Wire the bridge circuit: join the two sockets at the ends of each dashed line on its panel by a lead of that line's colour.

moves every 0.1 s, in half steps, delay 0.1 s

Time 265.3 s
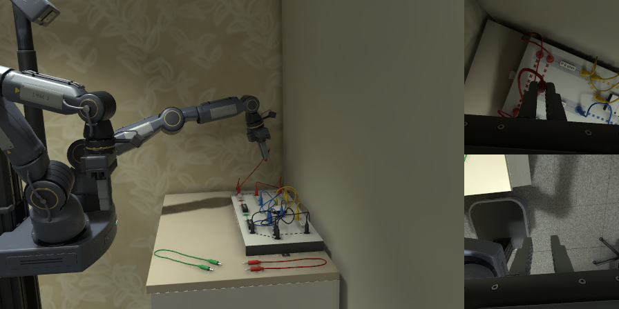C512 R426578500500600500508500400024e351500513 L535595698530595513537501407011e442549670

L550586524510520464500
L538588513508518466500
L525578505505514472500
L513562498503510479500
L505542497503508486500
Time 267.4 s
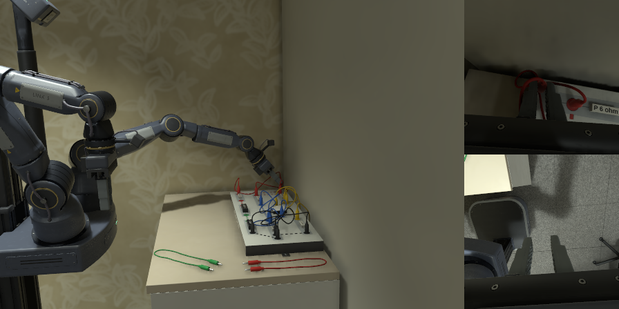C512 R426578500500600500508500400024e351500513 L549624711563576512519500402011e439557683

L489494473
L487494470
L489494476
L490496482
L495498489
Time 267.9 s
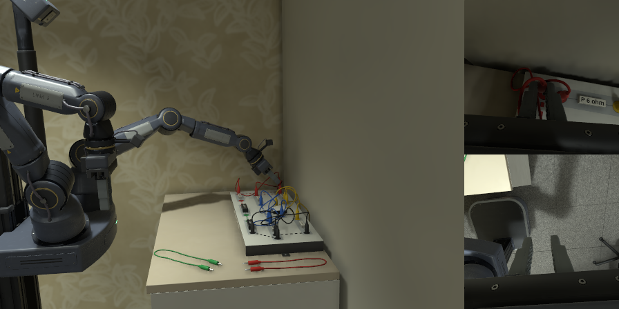C512 R426578500500600500508500400024e351500513 L547622705563576512519500402011e438550681

hold
hold
hold
L498500501
L497502499
L497506499
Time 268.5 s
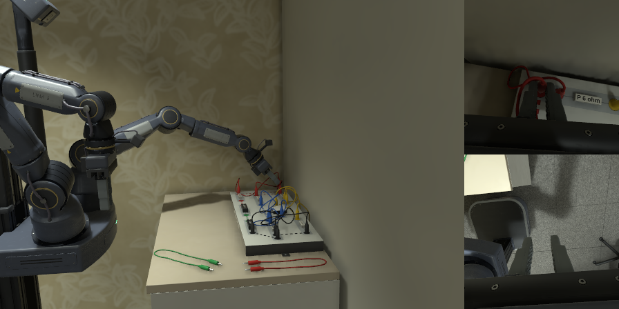C512 R426578500500600500508500400024e351500513 L546623704563576512519500402011e437549681

L497508499
L497508499
L497510499
L500510500
L497512499
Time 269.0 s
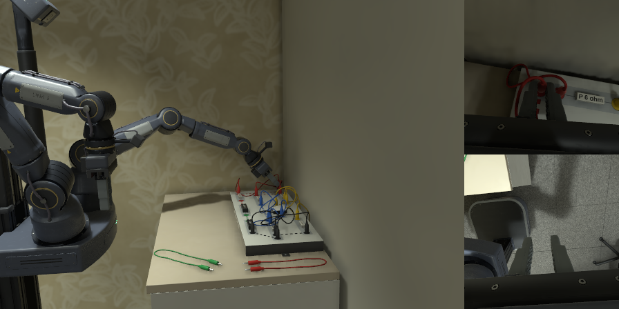C512 R426578500500600500508500400024e351500513 L546625704564576512519500402011e438550681

L496514498
L494514499499502503500
L493518497
L493516497499500506500
L492518498497500507500
